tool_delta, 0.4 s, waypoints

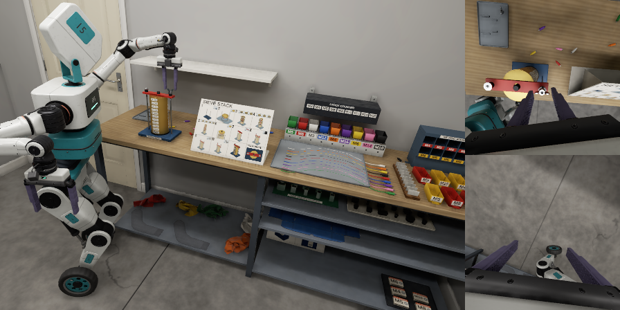R -601 713 847, 0 100 0, -100 0 1, 128. L -322 439 1619, 0 100 0, 100 0 -7, 46. Base. Camera 750, 3 46 89, 100 -7 0

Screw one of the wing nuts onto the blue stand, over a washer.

R500500500 L500500500500500398500 B500500500
